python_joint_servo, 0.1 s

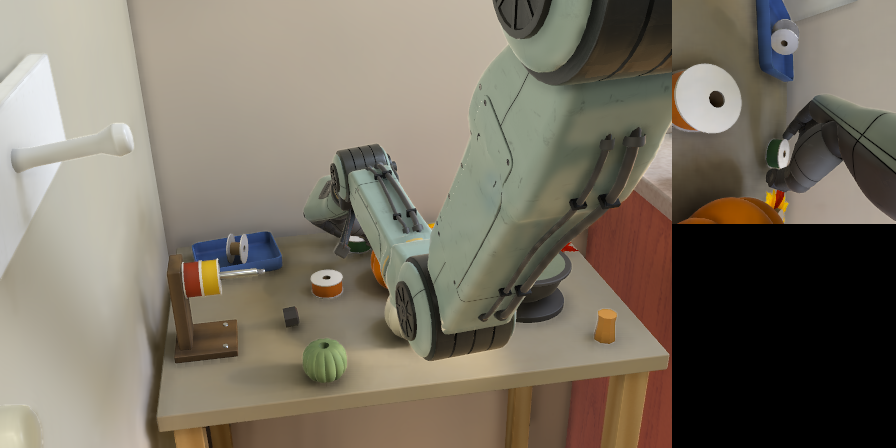R joints 20 28 69 -3 -45 -50, 771 -283 24, 20 -61 -77, 95 30 0, 37, tips 20 17 149, 19 95 150, 8 53 89, -13 48 79. Torso joints 531. Camera -188 354 613, 76 -48 -44, -55 -83 -5
arm.servo_j([0.349, 0.490, 1.201, -0.054, -0.779, -0.880])
arm.gripper.move(0.037)
arm.move_thumb(0.020, 0.017, 0.149)
arm.move_index(0.019, 0.095, 0.150)
arm.move_middle(0.008, 0.053, 0.089)
arm.move_ring(-0.013, 0.048, 0.079)
torso.move(0.531)

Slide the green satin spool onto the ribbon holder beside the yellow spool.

arm.servo_j([0.354, 0.496, 1.174, -0.047, -0.756, -0.888])
arm.gripper.move(0.030)
arm.move_thumb(0.020, 0.022, 0.149)
arm.move_index(0.019, 0.090, 0.150)
